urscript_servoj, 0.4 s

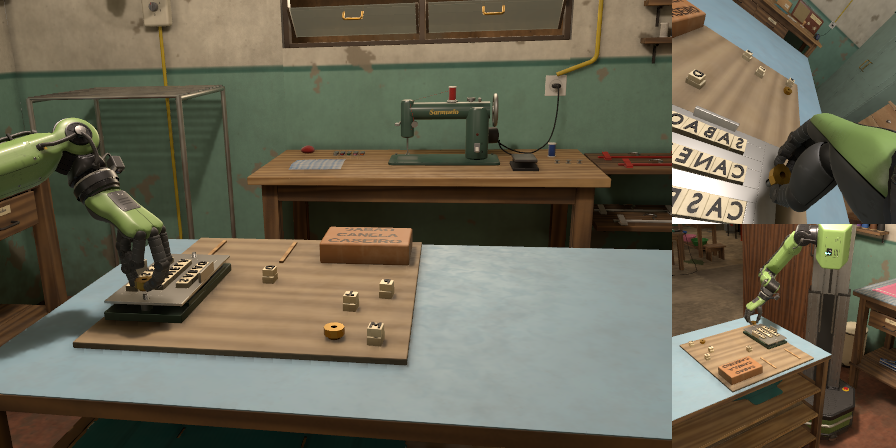R joints -19 39 125 -92 72, 347 -380 72, -4 -3 -100, 56 -83 0, 20, tips 15 29 124, 24 64 125, 6 64 125, -10 42 56. Torso joints 783. Base. Camera 149 -1314 407, 48 84 -27, 86 -50 -3
servoj([-0.3230, 0.6724, 2.1787, -1.6111, 1.2644])
rq_move(201)
set_thumb([0.015, 0.029, 0.124])
set_index([0.024, 0.064, 0.125])
set_middle([0.006, 0.064, 0.125])
set_ring([-0.010, 0.042, 0.056])
set_torso([0.783])
set_base([0.000, 0.000, 0.0000])

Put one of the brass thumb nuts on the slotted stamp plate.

servoj([-0.3416, 0.6728, 2.1744, -1.5730, 1.2486])
rq_move(240)
set_thumb([0.016, 0.046, 0.119])
set_index([0.023, 0.055, 0.122])
set_middle([0.006, 0.057, 0.122])
set_ring([-0.010, 0.042, 0.057])
set_base([0.000, 0.000, 0.0005])
